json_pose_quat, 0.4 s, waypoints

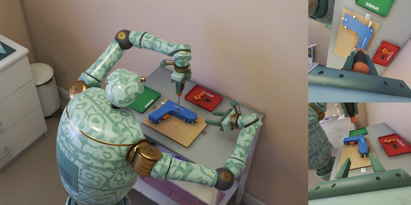R 566 -165 123, -24 88 -41, 96 27 -1, 56. L 519 8 204, -1 -1 -100, 92 39 -1, 30. Base. Camera -444 -1041 1514, 43 56 -70, 79 -61 0
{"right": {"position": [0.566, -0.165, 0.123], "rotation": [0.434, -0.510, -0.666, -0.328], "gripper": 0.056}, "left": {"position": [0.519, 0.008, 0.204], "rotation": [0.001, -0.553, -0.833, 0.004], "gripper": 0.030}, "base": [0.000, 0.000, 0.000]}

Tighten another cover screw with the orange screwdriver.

{"right": {"position": [0.566, -0.164, 0.123]}, "left": {"position": [0.522, 0.012, 0.203], "rotation": [0.001, -0.111, -0.994, 0.002], "gripper": 0.000}}
